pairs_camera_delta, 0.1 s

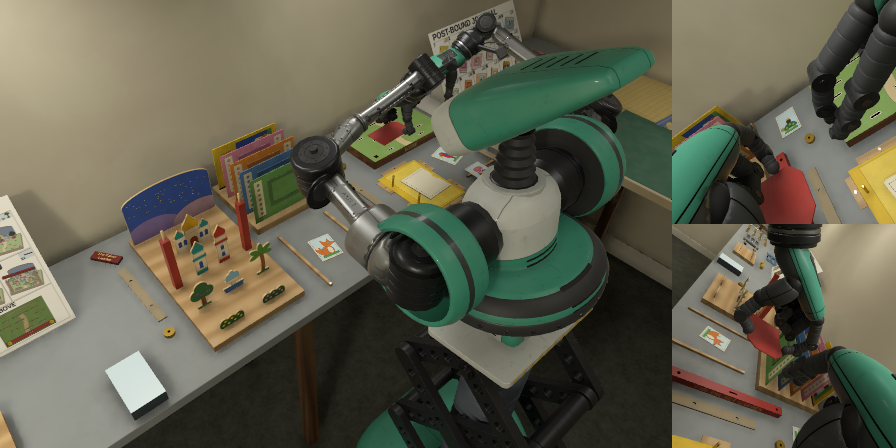R 240 -311 1401, -23 79 57, -86 11 -49, 96, tips 15 -12 123, 24 105 125, 7 106 125, -10 40 66, -22 39 59. L 146 -234 1350, 7 72 69, 66 48 -57, 34, tips 15 -13 111, 15 -80 112, 6 -45 63, -10 -43 56, -22 -42 51. Base. Camera 992, 0 -73 -68

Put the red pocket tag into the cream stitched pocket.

R: position x=-1 y=+0 z=-1 grip=-1 thumb thumb_x=+0 thumb_y=+0 thumb_z=+0 index index_x=+0 index_y=+1 index_z=+0 middle middle_x=+0 middle_y=+0 middle_z=+0 ring ring_x=+0 ring_y=+0 ring_z=+0 little little_x=+0 little_y=+0 little_z=-1 | L: position x=-1 y=+0 z=-1 grip=-15 thumb thumb_x=+0 thumb_y=-9 thumb_z=-1 index index_x=+1 index_y=+7 index_z=-1 middle middle_x=+0 middle_y=+0 middle_z=+0 ring ring_x=+0 ring_y=+0 ring_z=+0 little little_x=+1 little_y=+0 little_z=+0 | base forward=-2 left=-49 turn_left=+0.0
